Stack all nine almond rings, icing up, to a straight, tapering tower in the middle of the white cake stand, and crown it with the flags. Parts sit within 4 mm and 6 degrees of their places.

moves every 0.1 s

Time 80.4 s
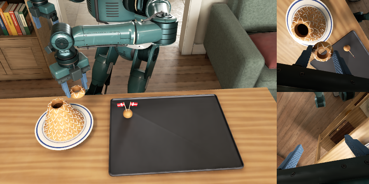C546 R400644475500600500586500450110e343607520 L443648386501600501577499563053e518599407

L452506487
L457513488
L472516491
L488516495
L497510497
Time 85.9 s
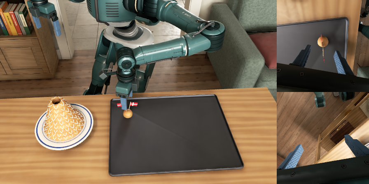C546 R400644475500600500586500450110e343607521 L487682403500600500527500596061e560614420

L500537500
L500534500500500500500
L500528500
L500518500
L500510500
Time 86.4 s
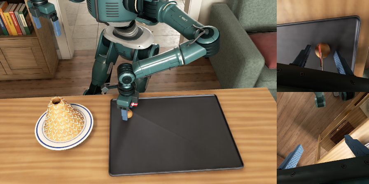C546 R400644475500600500586500450110e343607521 L487698403500600500527500596061e557618418

L500504500
hold
hold
L500500500500500500471
hold
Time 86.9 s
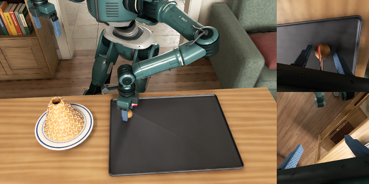C546 R400644475500600500586500450110e343607521 L487699403500600500527500596054e557618418

hold
hold
hold
hold
L500498500
L500490500500500500494
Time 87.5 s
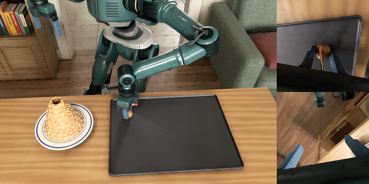C546 R400644475500600500586500450110e343607521 L487699403500600500527500596037e557618418

L500479500
L497464499
L493451498
L487447495
L480450493e483481491
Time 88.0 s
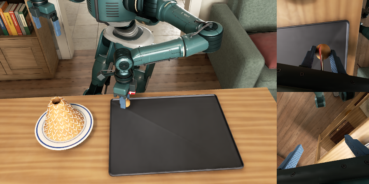C546 R401644475500600500586500450110e343607521 L484678402499600500527500596037e558613418

L472454490
L465458487
L460465485
L456470484
L453475483
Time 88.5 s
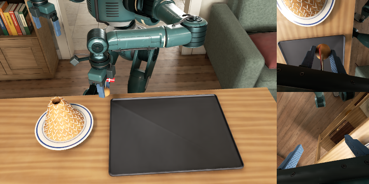C546 R401644475500600500586500450110e343606521 L465656395500600501527499596037e539603410

L451480483
L449484482
L449489481e445491498
L449495481
L453500482499500500500
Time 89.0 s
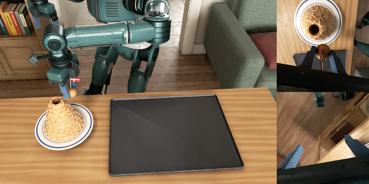C546 R400644475500600500586500450110e343606520 L437649386500600501527499596037e509598408

L466505487
L480508492
L492506496
hold
hold
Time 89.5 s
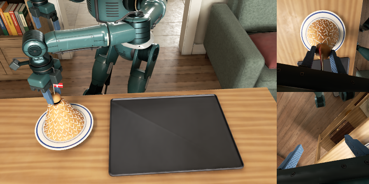C546 R401644475500600500586500450110e343606521 L427651382500600500527500596037e497600410

hold
hold
L501506500
L501510500
L500508500
L500502500
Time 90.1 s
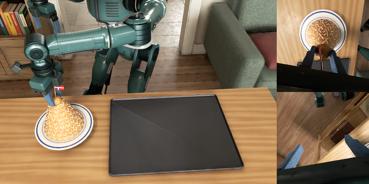C546 R401644475500600500586500450110e343606521 L427654382500600500527500596037e498601409

hold
hold
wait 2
L500501500500500500538
hold
hold
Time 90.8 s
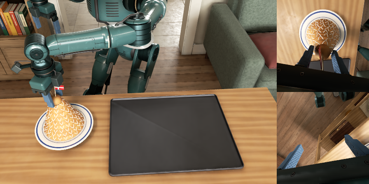C546 R400644475500600500586500450110e343606521 L427654382500600500527500596051e498601409

hold
hold
hold
hold
hold
L500495499
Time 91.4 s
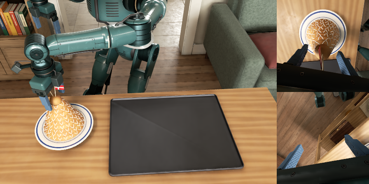C546 R400644475500600500586500450110e343606521 L427654382500600500527500596075e498601409

L500487499
L500475500
L500463501
L499455503
L496454506
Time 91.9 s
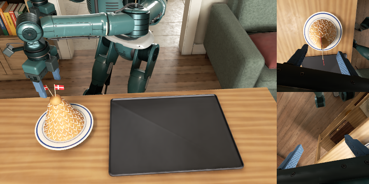C546 R400644475500600500586500450110e343606521 L427636383500600500527500596075e496595411

L492460515
L485470527
L480480536
L478488540
L477493540
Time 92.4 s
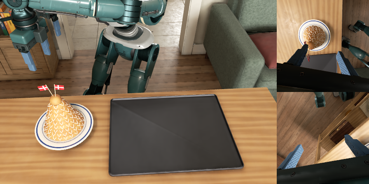C546 R400644475500600500586500450110e343606521 L417623399500600500527500596075e490587416

L478496540
L481498533
L487499523
L493500512
L498500505
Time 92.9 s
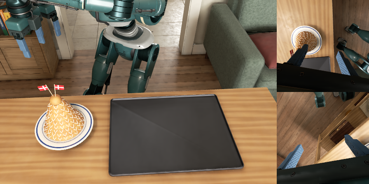C546 R400644475500600500586500450110e343606521 L410622412500600500527500596075e483585420

hold
hold
L500500499
hold
hold
hold
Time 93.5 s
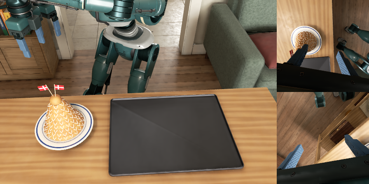C546 R400644475500600500586500450110e343606521 L410622412500600500527500596075e483585420

hold
hold
hold
hold
hold
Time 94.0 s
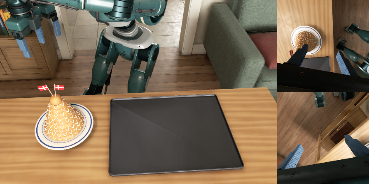C546 R400644475500600500586500450110e343606521 L410622412500600500527500596075e483585420

done
